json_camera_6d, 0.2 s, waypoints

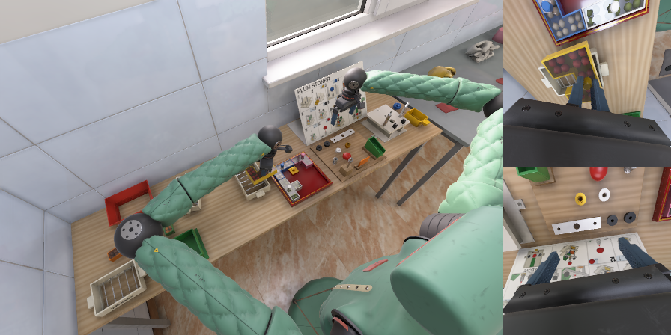R 440 -245 1107, 8 57 82, -84 48 -26, 110. L 50 13 972, -7 57 82, -5 82 -57, 15. Base. Camera 958, -8 -57 -82
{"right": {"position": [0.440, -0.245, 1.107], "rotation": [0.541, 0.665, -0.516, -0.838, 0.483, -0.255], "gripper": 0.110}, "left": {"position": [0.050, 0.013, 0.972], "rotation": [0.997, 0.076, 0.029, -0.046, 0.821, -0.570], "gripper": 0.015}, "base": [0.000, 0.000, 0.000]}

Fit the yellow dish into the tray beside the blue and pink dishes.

{"right": {"position": [0.441, -0.245, 1.107], "rotation": [0.541, 0.665, -0.515, -0.838, 0.483, -0.255], "gripper": 0.110}, "left": {"position": [0.117, -0.001, 0.985], "rotation": [0.997, 0.079, 0.018, -0.055, 0.822, -0.566], "gripper": 0.000}, "base": [0.000, 0.000, 0.000]}
